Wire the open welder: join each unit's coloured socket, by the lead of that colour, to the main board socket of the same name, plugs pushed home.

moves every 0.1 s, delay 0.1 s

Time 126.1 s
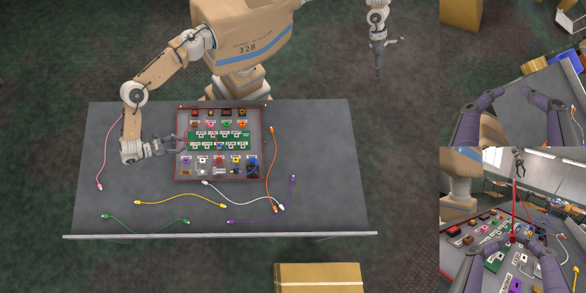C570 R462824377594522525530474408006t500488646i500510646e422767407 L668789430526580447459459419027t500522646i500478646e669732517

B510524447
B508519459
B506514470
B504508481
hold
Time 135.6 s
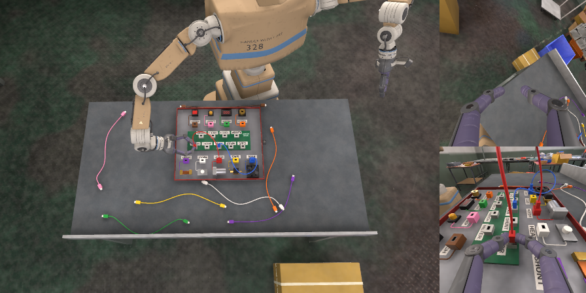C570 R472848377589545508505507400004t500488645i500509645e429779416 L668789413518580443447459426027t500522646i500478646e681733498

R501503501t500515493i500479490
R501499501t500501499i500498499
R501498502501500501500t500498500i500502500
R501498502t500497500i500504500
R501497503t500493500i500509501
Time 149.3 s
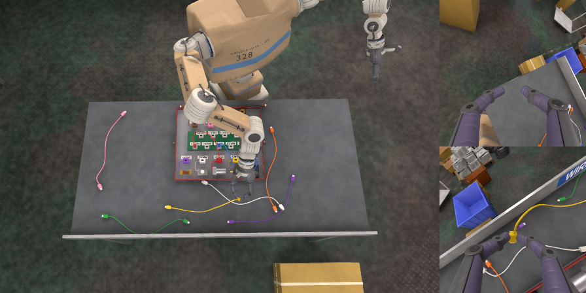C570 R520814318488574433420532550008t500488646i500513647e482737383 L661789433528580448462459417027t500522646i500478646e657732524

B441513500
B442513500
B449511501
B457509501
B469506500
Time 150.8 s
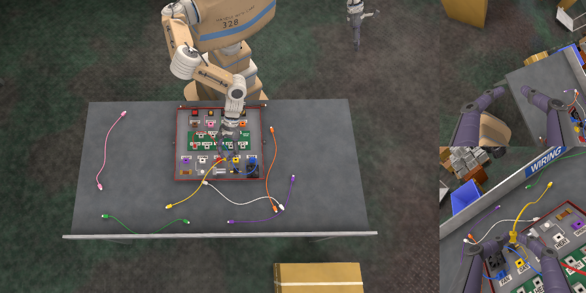C570 R509814353488574433419532550008t500488646i500513647e473738415 L650789468528580448462459417027t500522646i500478646e647732555

R507503502495494506500
R511505503493491509500
R513508504492490510500
R513512505492489511500
R511515506492488512500
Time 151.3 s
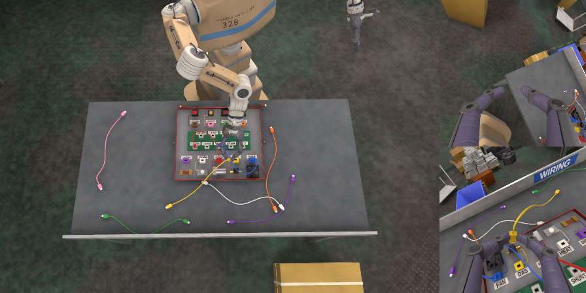C570 R514818353488564424410524535008t500488646i500513647e482742416 L650789468528580448462459417027t500522646i500478646e647732555

R509520508491488512500
R507525512492489511500
R505529516492488512500
R504531519493488512500
R503527518494490510500e514532505
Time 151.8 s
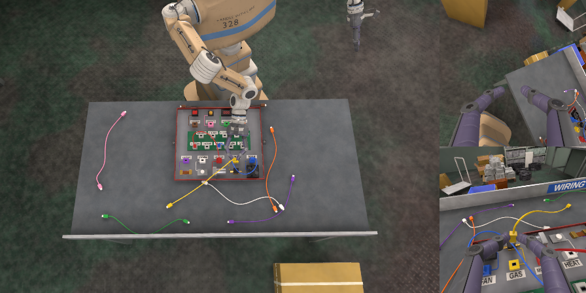C570 R519831359493550414401506512008t500488646i500513647e493754419 L650789468528580448462459417027t500522646i500478646e647732555

R502519514496493507500e507526502
R500510508498496503500
hold
hold
R498499500
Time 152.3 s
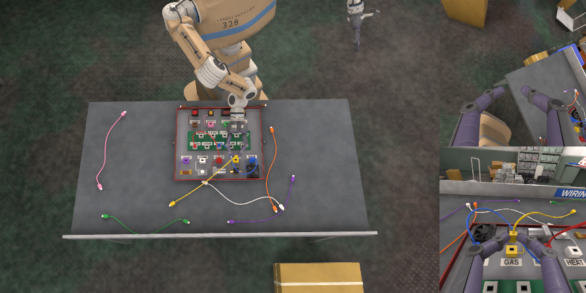C570 R521838364497545411400498502008t500488646i500513647e495761420 L650789468528580448462459417027t500522646i500478646e647732555

R498501501
R498508505498500501500
R499516508497499501500
R499515505
R498510499498500500500
R498506497499500500500e496509498
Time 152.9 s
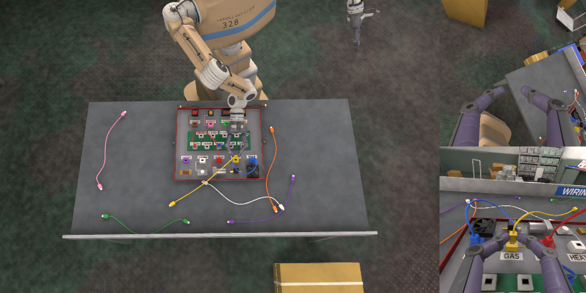C570 R521844365497543410400497502008t500488646i500513647e497768421 L650789468528580448462459417027t500522646i500478646e647732555

R499504497e493508497
R498503498e493507497
R498503499e495506498
R498504500e496507499
R498505500t500515493i500477489e496507499
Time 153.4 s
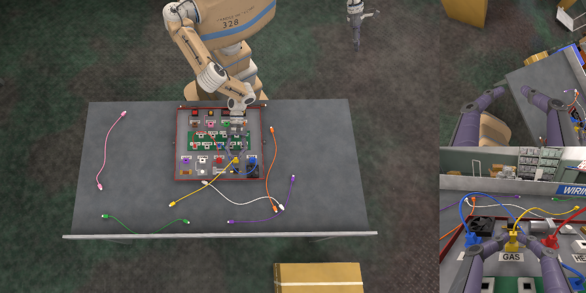C570 R521846364497542409400497502008t500488646i500513646e494771420 L650789468528580448462459417027t500522646i500478646e647732555

R498507500t500517491i500473486e496507499
R498509500t500520490i500470484e497508500
R498509500t500522488i500467480e497508500
R498508500t500524486i500463477e497508500
Rt500525486i500462476
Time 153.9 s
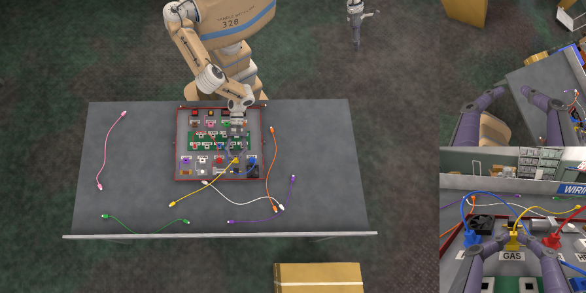C570 R521848364497541409400497502007t500489645i500513646e492774420 L650789469528580448462459417027t500522646i500478646e647732555

R497507500
hold
hold
R498503500
R498500500t500516491i500472484e496500498
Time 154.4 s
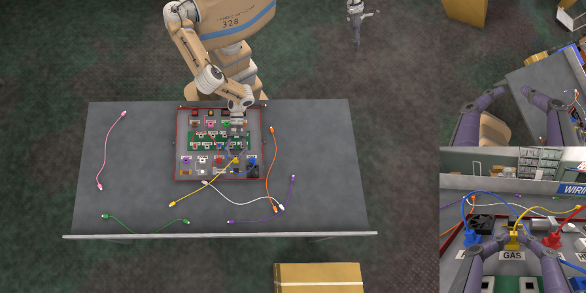C570 R521848364497541409400497502007t500489645i500513646e492775420 L650789469528580448462459417027t500522646i500478646e647732554

R498499501t500501498i500492496e494503498
R498499501t500490501i500507500e495502498
Rt500489502i500510501
R499496502t500489502i500511501
R500487508501500499500t500495501i500507501
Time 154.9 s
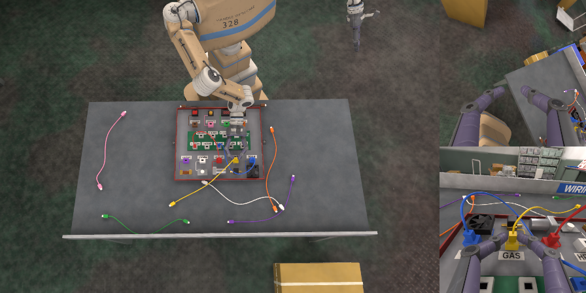C570 R520848363497542409400497502022t500480646i500518646e490775419 L650789468528580448462459417027t500522646i500478646e647732555

R501476516504500499500t500499500i500504501e512474502
R500466522508500500500t500501500e519448503
R498457524512501500500i500501500e511434504
R497453522516501500500t500501500i500499500e496429504
R497454519518501500500i500498500e482434504
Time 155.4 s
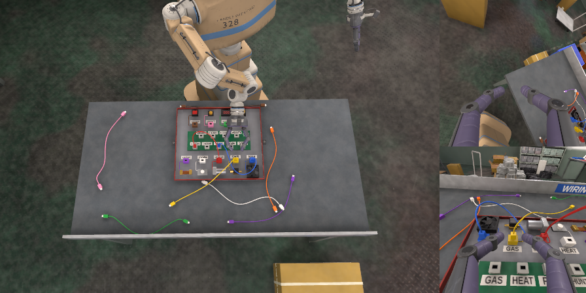C570 R521832373498554416400498501030t500477646i500524647e493749420 L650789468528580448462459417027t500522646i500478646e647732555

R495453513519501498500i500498500e466442502
R492453508518500496500
R485458504515500491500
R478461501512500487500
R472464501510501485500
